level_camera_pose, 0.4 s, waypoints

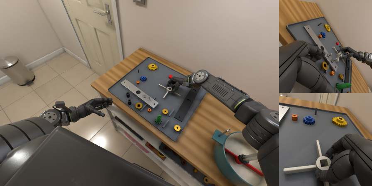R 174 565 436, -41 90 -16, -36 0 93, 13, tips 13 21 105, 12 58 105, 5 37 60, -8 34 53, -17 33 48. L -140 461 260, 99 3 -12, -10 -36 -93, 81, tips 13 10 103, 18 -89 104, 3 -90 105, -11 -90 102, -24 -88 86. Base. Camera 586, 0 81 59, 100 0 0
R544641359459590484464500593013t500500500i500500500m500500500r500500500l500500500 L465615315599503488490464407081t500500500i500500500m500500500r500500500l500500500 B500500500

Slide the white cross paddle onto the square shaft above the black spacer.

R544636359459590485465500594000t501517495i502483495m500500496r500500497l500500497
